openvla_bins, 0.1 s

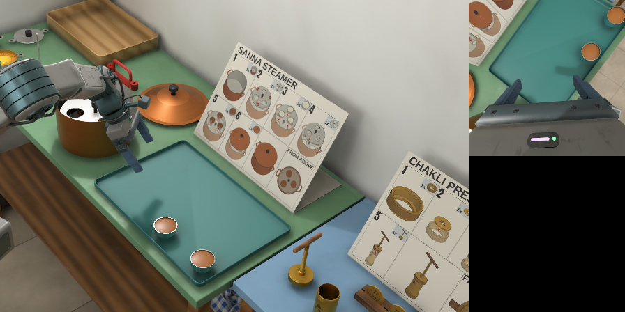R -232 -9 1763, 40 72 56, -13 65 -75, 106. Camera 1271, 8 -77 -64

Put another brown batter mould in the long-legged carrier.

135 143 119 127 138 137 246
